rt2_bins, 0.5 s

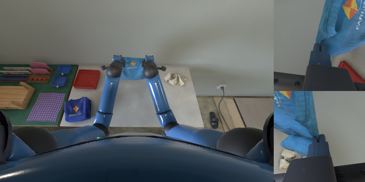R 652 -75 379, 87 -2 -50, 50 -1 87, 2. L 654 119 379, 87 -1 -50, -50 0 -87, 2. Base. Camera 98 0 964, 46 0 -89, 1 -100 0

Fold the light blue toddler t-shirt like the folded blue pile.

0 88 128 83 128 145 128 255 88 128 83 128 146 128 255 128 128 128
